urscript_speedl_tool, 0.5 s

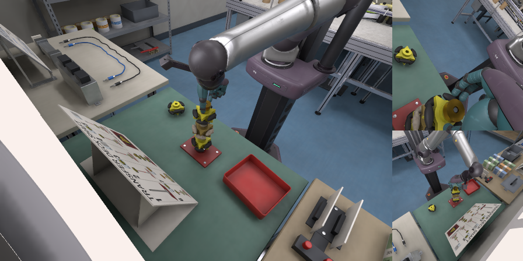R 47 408 480, -1 100 0, 27 0 96, 45, tips 15 17 124, 24 77 125, 6 76 125, -10 41 66, -22 39 60. Camera 655, 3 74 67, 100 -4 0

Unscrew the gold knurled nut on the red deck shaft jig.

speedl(in_tool([0.000, -0.001, 0.000, 0.01, 0.00, 0.01]), a=5)
rq_move(160)
set_thumb([0.000, 0.011, 0.000])
set_index([0.000, -0.010, 0.000])
set_middle([0.000, -0.008, 0.000])
set_ring([0.000, 0.000, 0.000])
set_little([0.000, 0.000, 0.000])
